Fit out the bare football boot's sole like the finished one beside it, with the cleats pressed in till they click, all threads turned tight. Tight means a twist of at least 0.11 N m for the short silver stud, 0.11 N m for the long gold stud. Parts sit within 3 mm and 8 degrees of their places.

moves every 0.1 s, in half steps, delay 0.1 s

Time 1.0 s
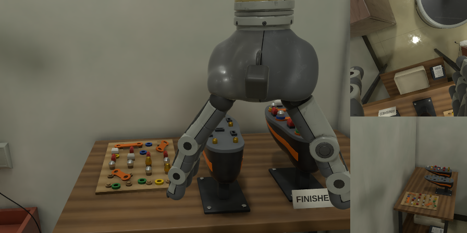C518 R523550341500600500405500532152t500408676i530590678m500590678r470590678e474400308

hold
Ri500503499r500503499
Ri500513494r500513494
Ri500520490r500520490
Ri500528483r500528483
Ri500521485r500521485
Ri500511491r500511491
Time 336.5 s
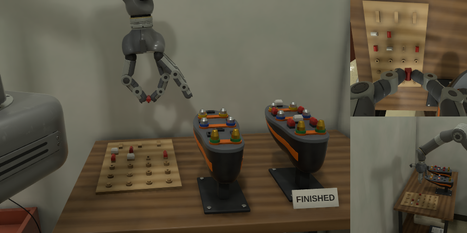C518 R485553478504600500600496506008t500483676i530605671m500514678r470605671e443429406

R605494451498502501500
R611510448
R612512447
R612510447500502500500
R607508450
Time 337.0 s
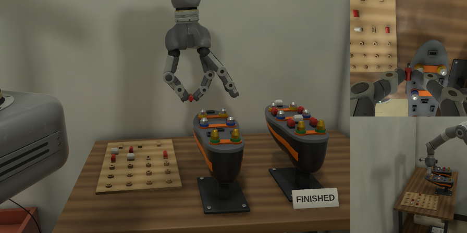C518 R518554463503600500600497505008t500483676i530605671m500514678r470605671e458429403

R596512454
R578518462
R545524478
R515528494501502497500
R500520500
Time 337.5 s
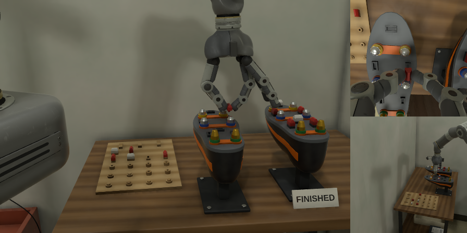C518 R532559456503600500600497504008t500483676i530605671m500514678r470605671e469433403

hold
R500498500500500500500
hold
hold
R499508498
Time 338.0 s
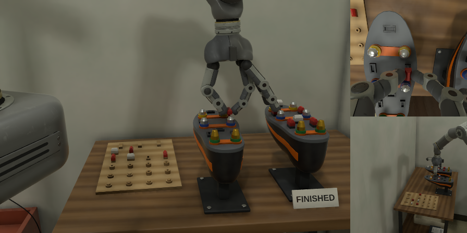C518 R532560456504600500600496504008t500483676i530605671m500514678r470605671e469434403

R501516497
R502516499498500501500
R500512500
hold
hold
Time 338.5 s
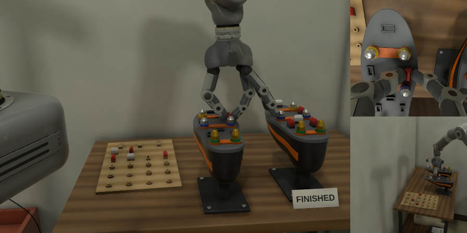C518 R532563456503600499600497504008t500483676i530605671m500514678r470605671e469435404

hold
Rt500503499m500496498
R500500500t500501500m500498500
Rt500499500m500501500
Rt500498500m500502500
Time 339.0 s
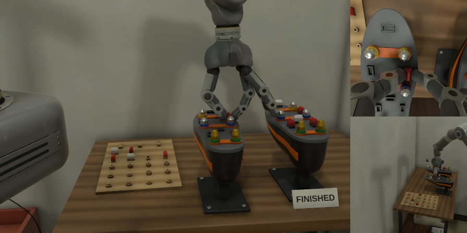C518 R532563456503600499600497504009t500482676i530605671m500515678r470605671e469435404

Rt500496500m500503500
Rm500503500
Rt500498500i500504498m500503500r500503498
Ri500511493r500511493
R500498500i500515490r500515490
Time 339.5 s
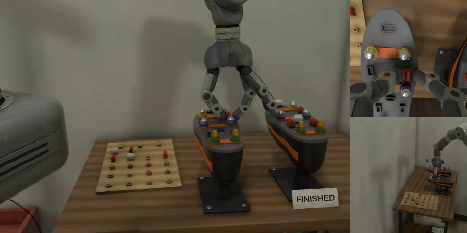C518 R532563456503600499600497504016t500479676i530609668m500518678r470609669e469435404

R500484500i500513491r500513490
R500472500500496500500t500504500i500510492m500495500r500510492
R500476500500480500500t500505500m500494500
R500486500500458500500t500505500
R500494500500436500500t500505500m500494500
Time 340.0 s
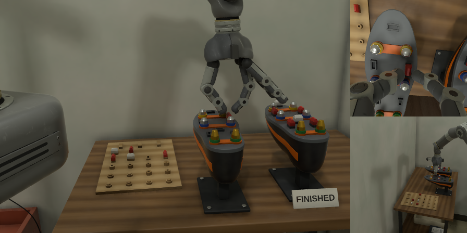C518 R532558456503600499598497520008t500483676i530624657m500514678r470624657e470433402

R500498500500422500500t500505500m500494500
R500498500500414500500t500505500m500494500
R500498500501410502500t500505500
R500498500503410501500t500501500m500498499
R500500500503412501500t500508496i500497502m500486493r500498501
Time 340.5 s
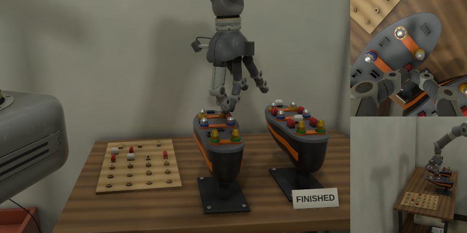C518 R532558456502600503552496585000t500488676i530624657m500509679r470625657e477430395

R498500501500420500500t500504498i500493506m500492497r500493506
R501498502500432500500t500503499i500492506m500494498r500493506
R500498500500450500500i500494505m500495498r500492506
R500500500500470500500i500494505r500493505
R500504500500486500500t500503499m500495498
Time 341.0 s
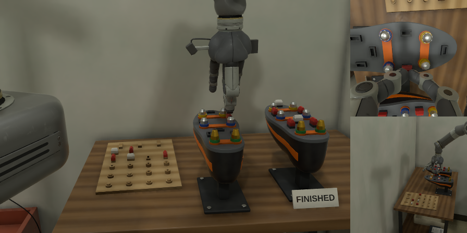C518 R532558456501600504497496600000t500488676i530615665m500507678r470614666e482430390

R498508501i500495504r500496503
R500512500t500502499
R500514500m500496498
R500516500t500504498i500500499m500492497r500500499
R499520498t500505498i500503498m500491496r500503498
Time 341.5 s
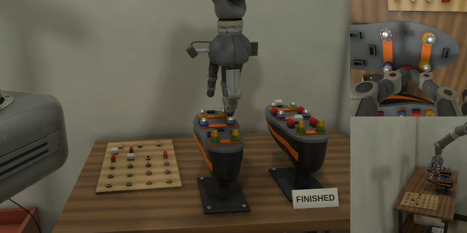C518 R532559456501600504496496600000t500489675i530611668m500508678r470610668e483431391

R499524498t500504499i500504497m500491497r500504497
R499528498i500504497r500505497
R500528500499500503500i500503498
Rr500503498
R499520498
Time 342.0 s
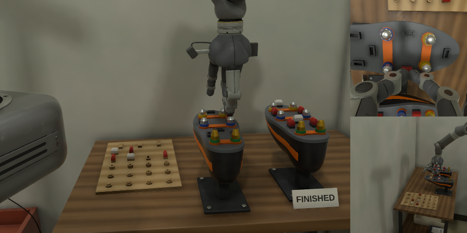C518 R532559456500600504496496600000t500489675i530616664m500508678r470616664e483432391

R499514498
R499506498
R499498498i500501499
R499492498t500501500i500503498m500496498r500502498
R499488498t500494500i500506495m500505499r500505495
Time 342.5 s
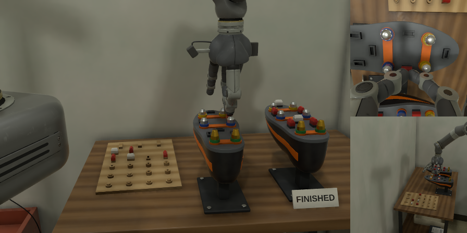C518 R532558456500600504496496600000t500488676i530619662m500508678r470618663e483431391

R500490500t500491500i500507494m500511500r500507494
Rt500491500m500511500r500506495
Ri500505496
hold
R500496500i500502498
